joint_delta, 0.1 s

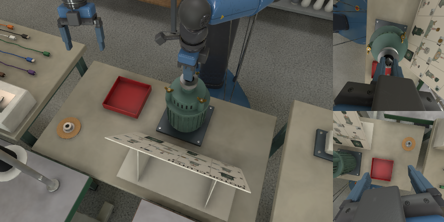R joints 38 5 116 15 -106 -42, 435 -426 350, 34 6 -94, 17 -99 0, 94. L joints -40 21 87 0 -108 120, 448 -91 303, 0 0 -100, 99 -17 0, 18. Torso joints 845. Base. Camera 938 -45 914, -49 -13 -86, -20 98 -3

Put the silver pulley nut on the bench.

R499500500500500500500 L499502508499491499482 B500500500
